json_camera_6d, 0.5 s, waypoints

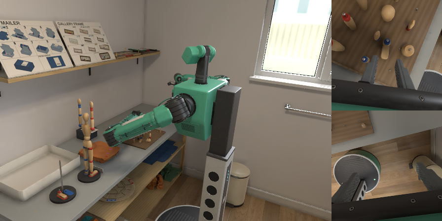R 91 -68 2097, -6 94 34, 49 -27 83, 110. L -198 173 1915, 4 64 77, 98 11 -14, 33. Base. Camera 927, 6 -94 -34
{"right": {"position": [0.091, -0.068, 2.097], "rotation": [-0.869, -0.214, 0.445, 0.491, -0.270, 0.828], "gripper": 0.110}, "left": {"position": [-0.198, 0.173, 1.915], "rotation": [0.173, -0.760, 0.626, 0.984, 0.111, -0.138], "gripper": 0.033}, "base": [0.000, 0.000, 0.000]}

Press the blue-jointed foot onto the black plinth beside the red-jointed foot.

{"right": {"position": [0.091, -0.068, 2.098], "rotation": [-0.869, -0.213, 0.446, 0.491, -0.270, 0.828], "gripper": 0.110}, "left": {"position": [-0.199, 0.231, 1.973], "rotation": [0.174, -0.760, 0.626, 0.984, 0.111, -0.139], "gripper": 0.033}, "base": [0.000, 0.000, 0.000]}
